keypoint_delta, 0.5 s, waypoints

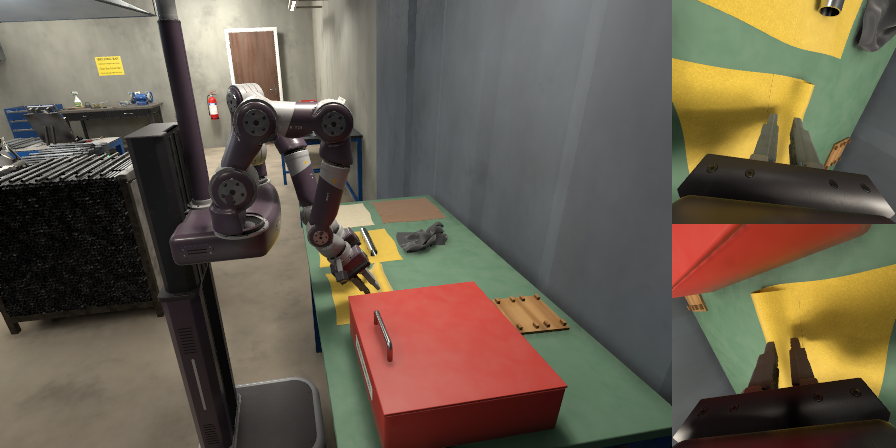R 71 577 882, 58 81 7, -80 59 -10, 20. L 54 579 1004, 58 81 8, 80 -59 10, 20. Base. Camera 631, -2 40 92, 100 4 0

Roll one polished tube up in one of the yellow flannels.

R520479503509505502432532492 L518480502511503501435532492
